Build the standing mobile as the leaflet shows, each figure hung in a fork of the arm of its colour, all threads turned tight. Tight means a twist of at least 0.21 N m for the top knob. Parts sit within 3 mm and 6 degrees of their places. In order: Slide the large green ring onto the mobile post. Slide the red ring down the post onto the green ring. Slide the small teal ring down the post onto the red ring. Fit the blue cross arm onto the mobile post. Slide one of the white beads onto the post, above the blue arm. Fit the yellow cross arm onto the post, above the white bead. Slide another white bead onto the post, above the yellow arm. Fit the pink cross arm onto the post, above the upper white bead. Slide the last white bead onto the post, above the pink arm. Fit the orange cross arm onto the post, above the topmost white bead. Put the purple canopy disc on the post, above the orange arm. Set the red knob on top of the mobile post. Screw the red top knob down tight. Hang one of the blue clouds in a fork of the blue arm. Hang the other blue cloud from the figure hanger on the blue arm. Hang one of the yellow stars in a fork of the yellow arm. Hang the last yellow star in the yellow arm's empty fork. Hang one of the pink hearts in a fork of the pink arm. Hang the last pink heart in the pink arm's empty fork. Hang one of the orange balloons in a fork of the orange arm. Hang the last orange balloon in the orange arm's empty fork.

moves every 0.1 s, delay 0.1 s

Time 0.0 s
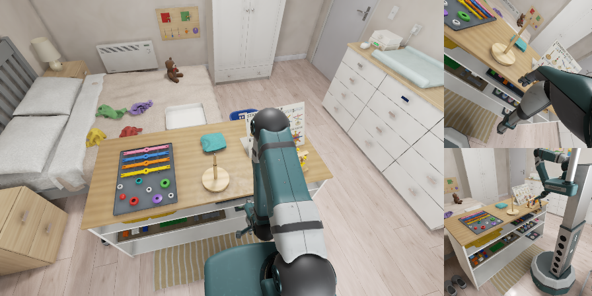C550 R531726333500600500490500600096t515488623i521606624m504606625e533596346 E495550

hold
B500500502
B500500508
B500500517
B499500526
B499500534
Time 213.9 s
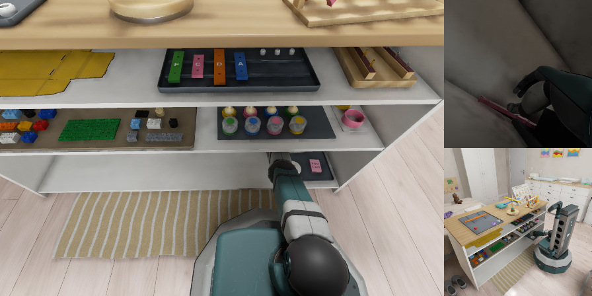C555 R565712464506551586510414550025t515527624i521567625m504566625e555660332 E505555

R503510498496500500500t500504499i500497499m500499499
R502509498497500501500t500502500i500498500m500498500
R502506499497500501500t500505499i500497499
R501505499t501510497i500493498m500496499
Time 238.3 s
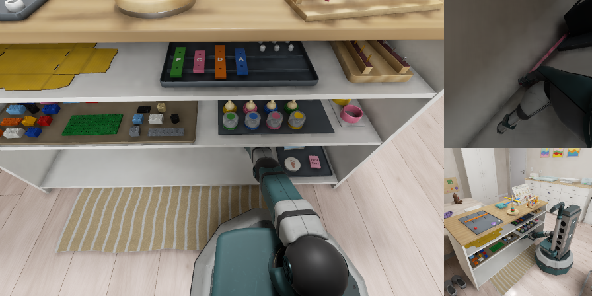C555 R522717463434519573575510566096t515488623i521606624m504606625e541658333 E505555

R486499499499498500500
R485499500499498500500
R487500500499498500500
R488500499
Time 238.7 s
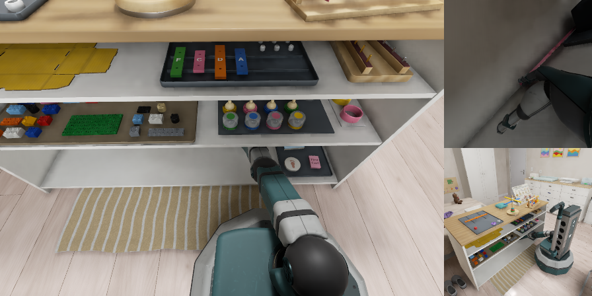C555 R516717463432520570573510568096t515488623i521606624m504606625e539658333 E505555

R491498500499499500500
R492499500499499500500
R494500500
R495501499
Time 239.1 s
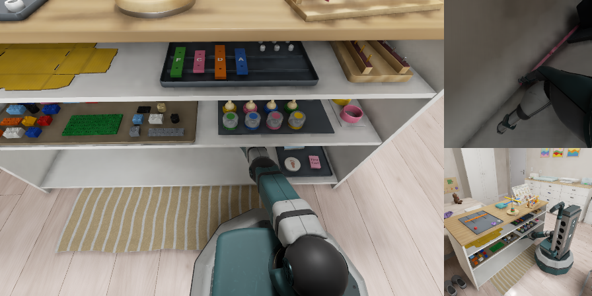C555 R513717463431521569572511569096t515488623i521606624m504606625e538657333 E505555

hold
R499499500500500500500
hold
hold
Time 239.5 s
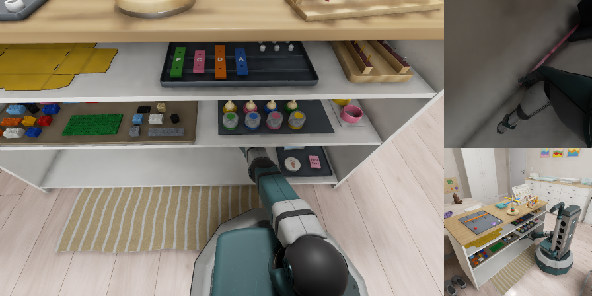C555 R512717463430521569572511569096t515488623i521606624m504606625e537658333 E505555

hold
hold
B501500502
B501500506
B502500512
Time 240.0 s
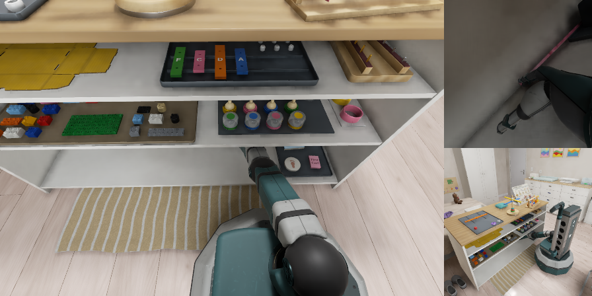C555 R512717463430521569572511569096t515488623i521606624m504606625e537657333 E505555

B503500517
B504500518
B503500516
R500500500 B502500511
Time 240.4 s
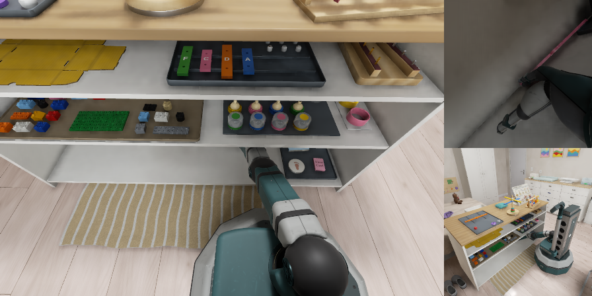C555 R512717463430521569572511569096t515488623i521606624m504606625e537657333 E505555

B501500506
hold
hold
hold
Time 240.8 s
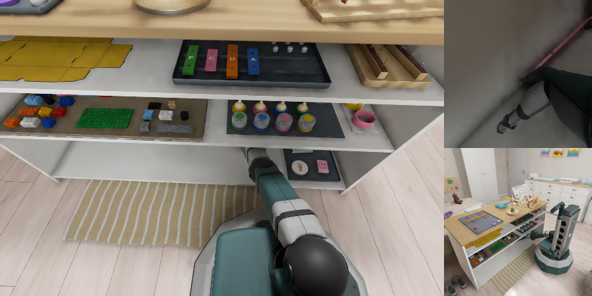C555 R512717463430521569572511569096t515488623i521606624m504606625e537658333 E505555

R500500500 B500500501
B501500505
B503500510
B505500515
B505500517
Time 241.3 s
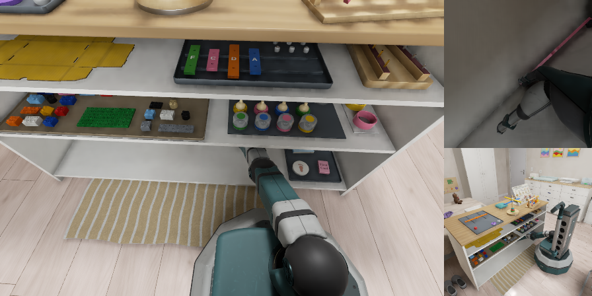C555 R512717463430521569572511569096t515488623i521606624m504606625e537658333 E505555

B504500516
B503500513
B502500507
B502500504
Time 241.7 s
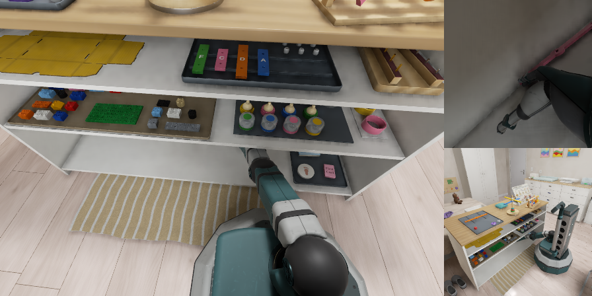C555 R512717463430521569572511569096t515488623i521606624m504606625e537658332 E505555

B503500506
B505500511
B506500515
B506500516
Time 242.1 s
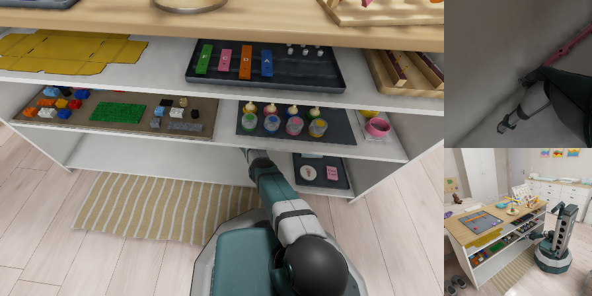C555 R512717463430521569572511569096t515488623i521606624m504606625e537658333 E505555

B506500515
B504500511
hold
hold
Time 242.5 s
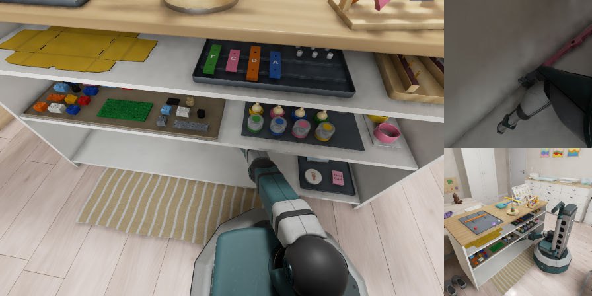C555 R512717463430521569572511569096t515488623i521606624m504606625e537658332 E505555

hold
hold
hold
B495500500
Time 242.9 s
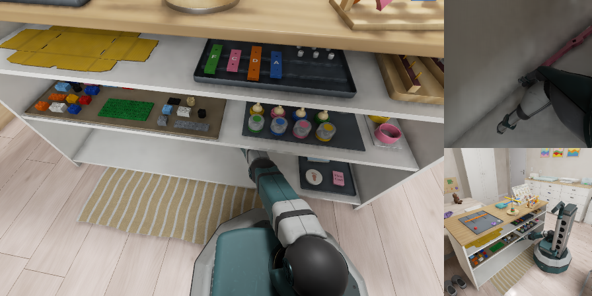C555 R512717463430521569572511569096t515488623i521606624m504606625e537658332 E505555

B489500500
B487500500
hold
hold
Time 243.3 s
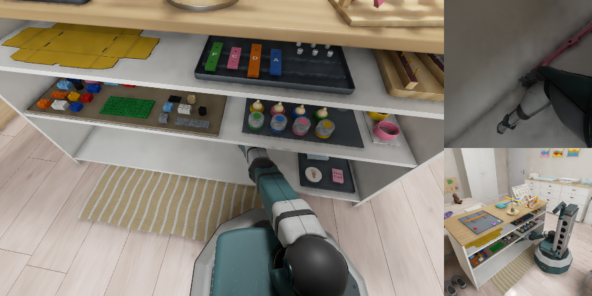C555 R512717463430521569572511569096t515488623i521606624m504606625e537658333 E505555

hold
hold
hold
R500497497505500501500
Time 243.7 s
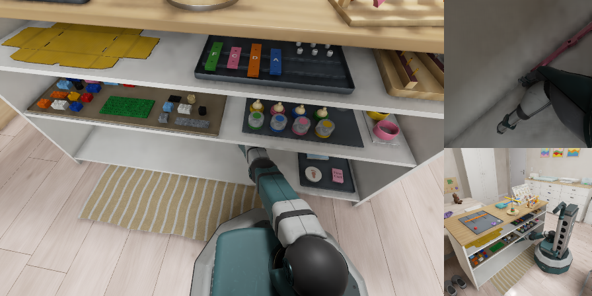C555 R512717463430521569572511569096t515488623i521606624m504606625e537658332 E505555

R501493494510500501500
R502490495511500500500
R505488499509501499500
R514490502506502499500
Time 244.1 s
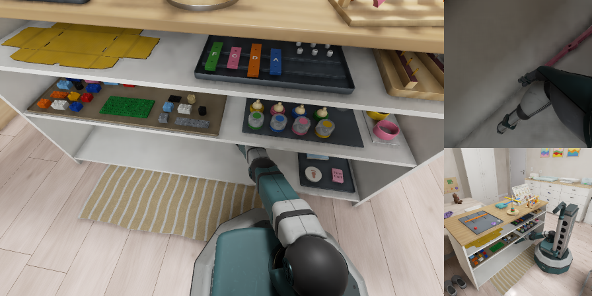C555 R513713461430512571572503570096t515488623i521606624m504606625e538658333 E505555

R524493504504503499500
R535496505502505498500
R543500504501506497500
R546500504501506498500
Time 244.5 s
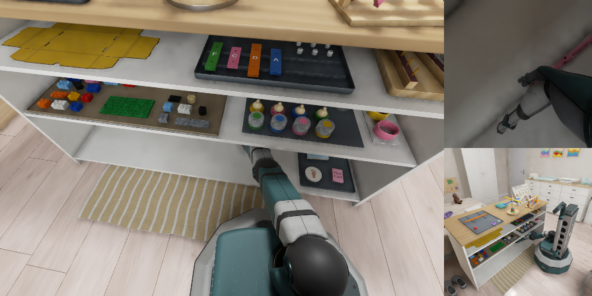C555 R524711463434511575575498566096t515488623i521606624m504606625e541659333 E505555

R547501503500506498500
R547501501500507498500
R547500501500507497500
R547502499500506497500
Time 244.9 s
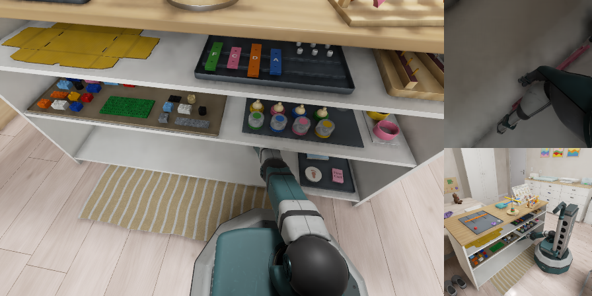C555 R542711464442512580581496559096t515488623i521606624m504606625e548659333 E505555

R548501499500507498500
R548500498500507499500
R547501496500507499500
R547499495500507500500
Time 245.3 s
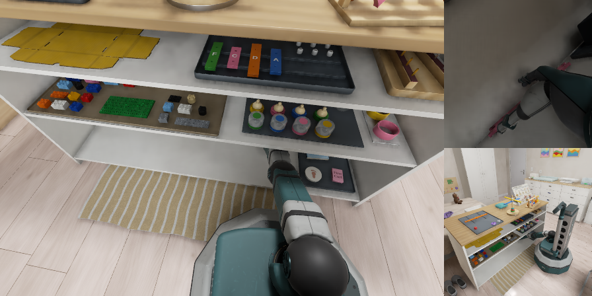C555 R562712464450514585586493551096t515488623i521606624m504606625e555661331 E505555

R547500494499507500500
R547501493499507500500
R544503492498506500500
R534504494498505501500
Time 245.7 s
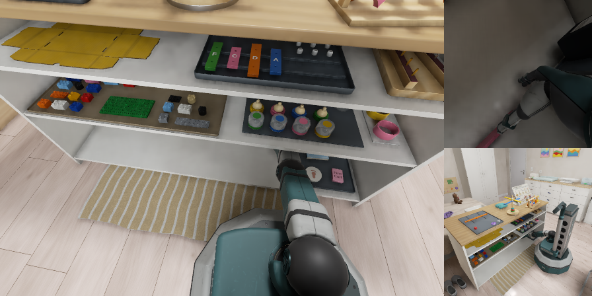C555 R581712461458515590590494543096t515488623i521606624m504606625e562659331 E505555

R523504496498503501500
R513506497498502501500
R508503498498501500500
R504501499
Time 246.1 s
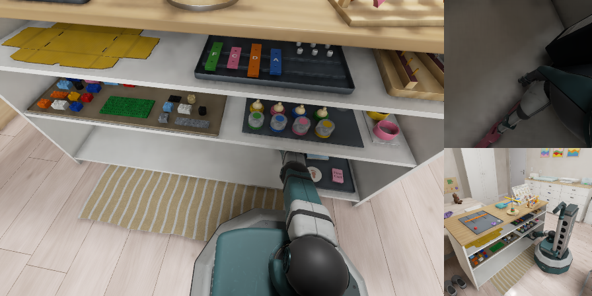C555 R589714460462517591592496540096t515488623i521606624m504606625e565660330 E505555

hold
hold
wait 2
R501502501498500501500
R502504502496500501500
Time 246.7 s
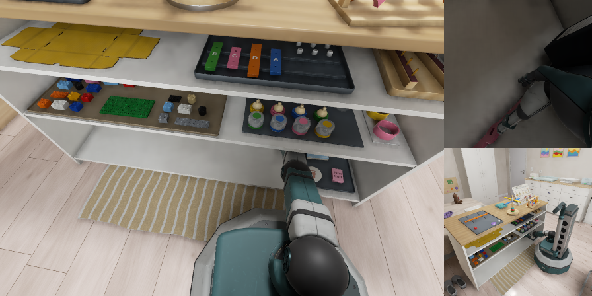C555 R590714460462518591592496539096t515488623i521606624m504606625e566659330 E505555

R502505502496500501500
R501505501496500501500
R500505500496500501500
R500502501497500501500
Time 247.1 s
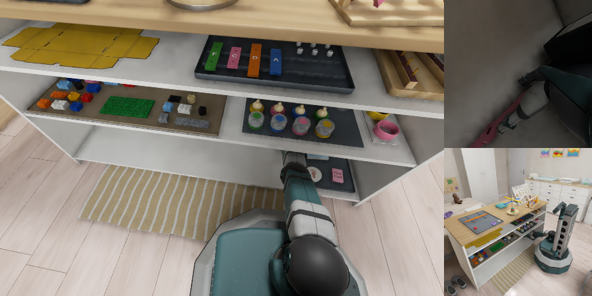C555 R591716460462522590592499539096t515488623i521606624m504606625e566660329 E505555

R500503500498500501500
R500502500498500500500
R500502500
R501501500499500500500
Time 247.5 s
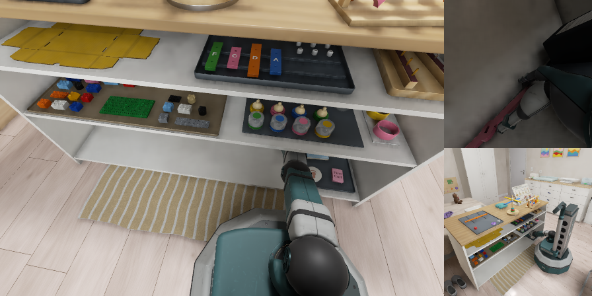C555 R591718460462525589592502539096t515488623i521606624m504606625e566658330 E505555

hold
R500500500
Rm499501500
hold
hold
